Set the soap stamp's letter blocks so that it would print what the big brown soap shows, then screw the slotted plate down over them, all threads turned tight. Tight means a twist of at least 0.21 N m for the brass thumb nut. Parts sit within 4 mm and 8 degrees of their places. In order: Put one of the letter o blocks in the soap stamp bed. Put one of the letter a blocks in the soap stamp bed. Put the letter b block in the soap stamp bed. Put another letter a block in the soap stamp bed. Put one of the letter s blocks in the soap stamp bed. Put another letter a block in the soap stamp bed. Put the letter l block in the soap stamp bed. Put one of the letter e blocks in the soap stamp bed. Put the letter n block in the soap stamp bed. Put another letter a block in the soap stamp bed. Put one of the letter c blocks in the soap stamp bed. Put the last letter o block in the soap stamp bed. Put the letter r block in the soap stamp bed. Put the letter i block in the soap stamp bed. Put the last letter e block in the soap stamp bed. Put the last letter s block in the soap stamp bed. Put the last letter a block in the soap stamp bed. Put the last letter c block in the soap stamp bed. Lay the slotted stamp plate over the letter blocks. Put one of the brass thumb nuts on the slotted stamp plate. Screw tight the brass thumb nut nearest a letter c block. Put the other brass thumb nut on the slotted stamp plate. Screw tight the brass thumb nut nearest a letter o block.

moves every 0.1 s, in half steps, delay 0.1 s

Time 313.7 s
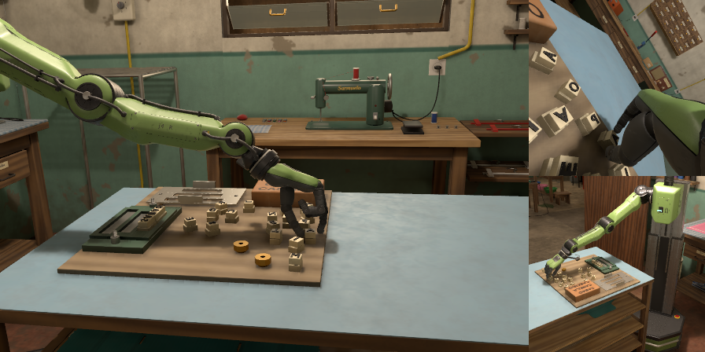C516 R520595479517593467598485508013t515527624i515566625m506543574r490541566e418532499

hold
Rt500505500i500496500
hold
Rt500505500i500496500
Rt500501500i500499500
Rt501502499i501497499m500500499r500500499
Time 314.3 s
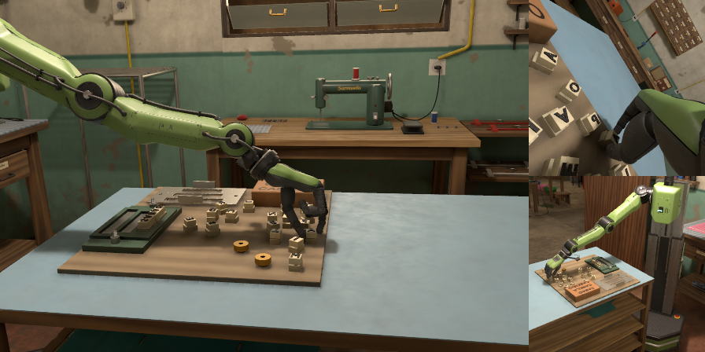C516 R520595479517593467598484508008t515531625i515564626m506543574r490541566e418532499

Rm500500498r500500498
Rt500504499i500496499r500500497
Ri500497500m500500498
hold
hold
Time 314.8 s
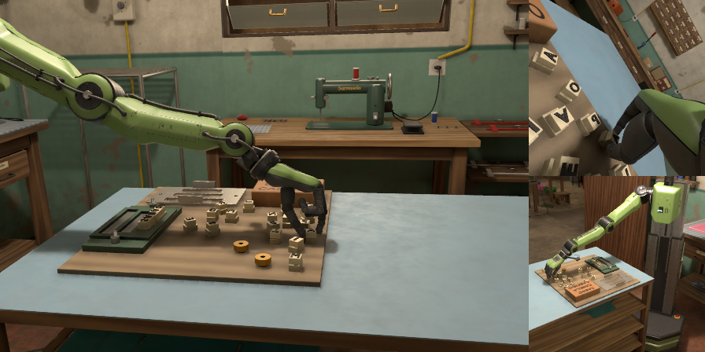C516 R520595479517593467598484508007t515531624i515563626m506543571r490541563e418532499

hold
R500476500500504500500
R498452500500506500500
R482446507500506500500
R465452514500506500500
